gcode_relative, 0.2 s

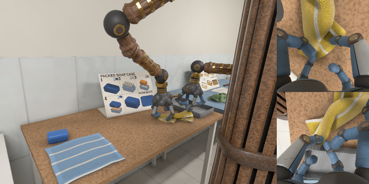R 397 231 889, 0 7 -100, 96 27 2, 3, tips 0 -10 179, 34 0 132, 1 12 179, -34 0 132. L 335 398 841, 14 -10 -98, -58 -81 0, 61, tips 0 39 177, 34 0 132, 0 -42 179, -34 0 132. Base. Camera -703 413 1292, 95 14 -27, 16 -99 4

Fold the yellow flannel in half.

T1 G91 G1 X16.6 Y0.4 Z0.8 A0.8 B0.4 C2.5 S0.0
T2 G91 G1 X0.1 Y0.0 Z-1.2 A0.6 B-0.4 C-0.1 S61.6
